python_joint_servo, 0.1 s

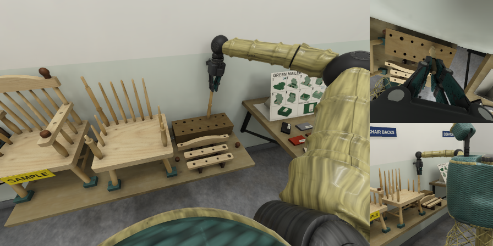R joints 122 62 59 90 104 88 -146, 763 -504 355, 0 0 -100, -17 -98 0, 11. Torso joints 545. Base. Head -24 43. Camera 126 -35 779, 67 -29 -68, -40 -92 0
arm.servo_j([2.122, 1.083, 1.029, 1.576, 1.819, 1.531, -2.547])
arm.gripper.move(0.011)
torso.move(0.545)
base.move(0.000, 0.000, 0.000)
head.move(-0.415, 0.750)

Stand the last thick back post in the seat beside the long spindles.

arm.servo_j([2.134, 1.080, 1.033, 1.574, 1.825, 1.546, -2.547])
arm.gripper.move(0.000)
head.move(-0.413, 0.749)
